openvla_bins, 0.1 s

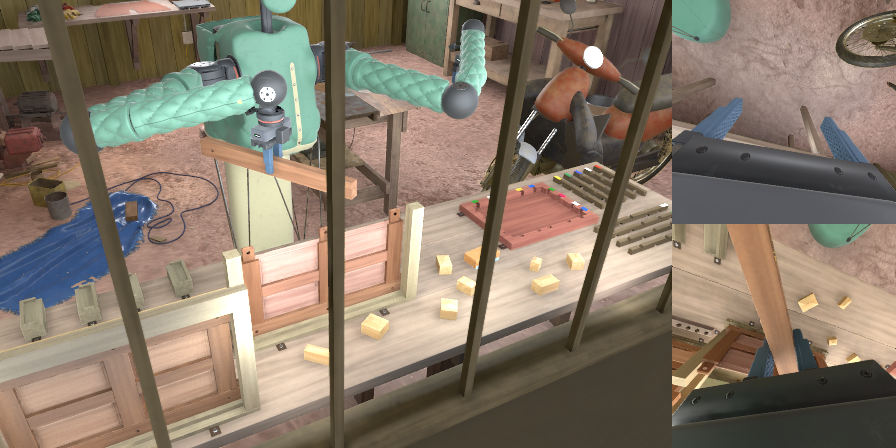R -162 -150 1485, 0 84 54, 52 -46 72, 26. L 521 -559 2287, 0 84 54, 86 -27 43, 110. Base. Camera 1038, 0 -84 -54

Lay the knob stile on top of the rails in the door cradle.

135 130 123 128 116 121 1 128 128 128 128 128 128 255 128 128 128
